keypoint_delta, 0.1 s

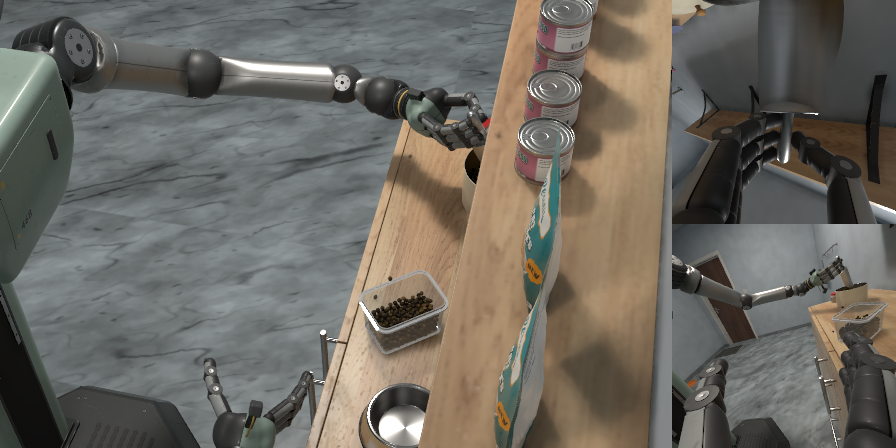R -168 1402 971, 12 7 99, 96 23 -14, 126, tips 0 -75 145, 23 74 147, 0 74 147, -23 74 147. L 200 1317 1446, 67 -29 -68, 58 -37 73, 10, tips 0 16 145, 23 -10 146, 0 -12 146, -23 -13 146. Camera 1531, -2 74 68, 100 3 0

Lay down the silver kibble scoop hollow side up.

R500500500 L489522496491475508506468520t500472486i500516492m500519491r500519491
